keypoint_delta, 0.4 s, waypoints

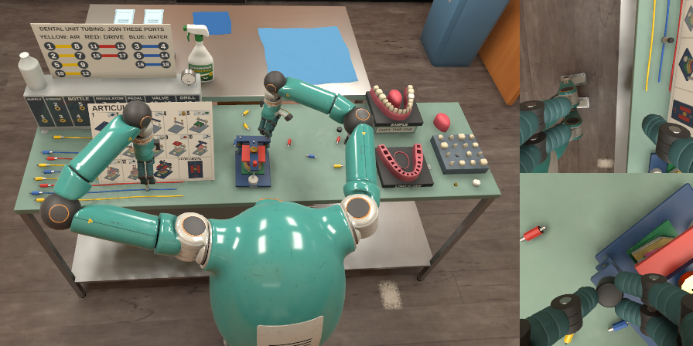R 109 1233 1100, 1 100 -1, -56 0 -83, 12, tips 0 -15 144, 12 14 146, -12 14 146. L -260 1078 787, 0 100 0, -4 0 100, 53, tips 0 36 145, 12 -34 147, -12 -35 147. Base. Camera 1387, 5 81 59, 100 -6 0

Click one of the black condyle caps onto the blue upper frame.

R497499501492499493505500512t500513494i500491497m500489496 L501500500t500500500i500500500m500500500 B500500500
